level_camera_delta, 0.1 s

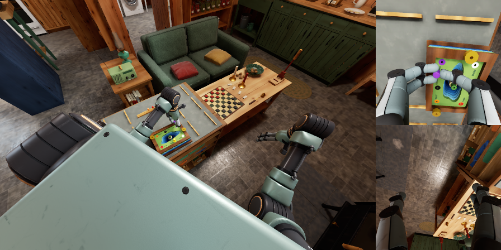R 427 580 242, 8 99 13, -85 0 53, 126, tips 0 -75 146, 12 74 147, -12 74 147. L -82 664 426, 0 100 0, 56 0 -83, 1, tips 0 10 129, 12 -8 130, -12 -9 130. Base. Head 32 58. Camera 757, 0 85 53, 100 0 0

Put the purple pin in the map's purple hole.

R500500500t500500500i500500500m500500500 L503502498500500500499t500498499i500501499m500503498 B500500500
